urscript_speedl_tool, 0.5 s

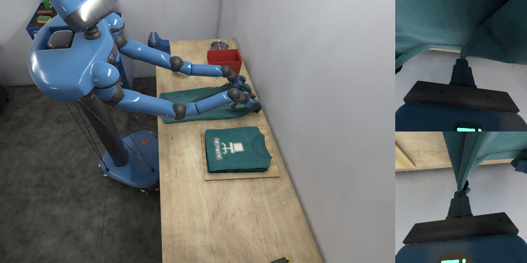R 393 994 937, 76 58 29, -35 0 94, 2. L 380 1059 1126, 79 61 -6, 7 0 100, 3. Base. Camera 1991, 2 81 58, 100 -3 0

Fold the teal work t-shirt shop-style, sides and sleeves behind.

speedl(in_tool([0.000, 0.000, 0.000, 0.00, 0.00, 0.00]), a=5) # right
rq_move(255) # right
speedl(in_tool([-0.019, -0.026, -0.013, 0.12, -0.02, 0.08]), a=5) # left
rq_move(240) # left
set_base([0.000, 0.000, 0.000])
